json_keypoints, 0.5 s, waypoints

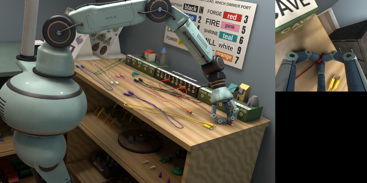R 578 -386 7, 1 -58 -82, -85 -43 29, 11, tips 0 -14 132, 10 6 131, -12 8 132. Base. Camera -437 -1158 539, 54 77 -34, 84 -54 11
{"arm": {"points": [576.9, -317.1, 105.0, 591.5, -379.7, 2.6, 565.0, -393.1, 11.7], "thumb": [0.0, -14.4, 132.2], "index": [10.4, 5.8, 131.2], "middle": [-12.1, 7.8, 132.4]}, "base": [0.0, 0.0, 0.000]}

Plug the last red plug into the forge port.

{"arm": {"points": [576.6, -317.0, 125.7, 586.0, -382.1, 24.8, 569.0, -390.7, 30.8], "thumb": [0.0, -10.8, 130.3], "index": [9.6, 5.7, 131.5], "middle": [-7.1, 4.0, 128.8]}, "base": [0.1, 0.0, 0.000]}
